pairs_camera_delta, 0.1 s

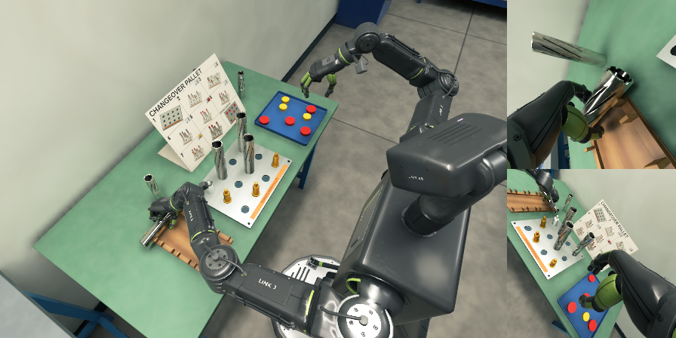R 218 -258 950, 1 55 83, -100 -7 5, 52, tips 15 13 124, 23 81 126, 7 81 125, -10 40 66, -22 39 60. L -328 192 1016, -25 83 49, 86 43 -29, 52, tips 15 -13 124, 24 -80 126, 6 -80 125, -10 -40 66, -21 -39 60. Base. Camera 977, 0 -56 -83

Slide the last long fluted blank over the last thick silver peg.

R: position x=+0 y=+0 z=+0 grip=-1 thumb thumb_x=+0 thumb_y=+0 thumb_z=+0 index index_x=+0 index_y=+0 index_z=+0 middle middle_x=+0 middle_y=+0 middle_z=+0 ring ring_x=+0 ring_y=+1 ring_z=+0 little little_x=+0 little_y=+0 little_z=+0 | L: position x=+0 y=+1 z=+0 grip=-6 thumb thumb_x=+0 thumb_y=-6 thumb_z=+0 index index_x=+0 index_y=+5 index_z=+0 middle middle_x=+0 middle_y=+4 middle_z=+0 ring ring_x=+0 ring_y=+0 ring_z=+0 little little_x=+0 little_y=+0 little_z=+0 | base forward=+0 left=+0 turn_left=+0.0
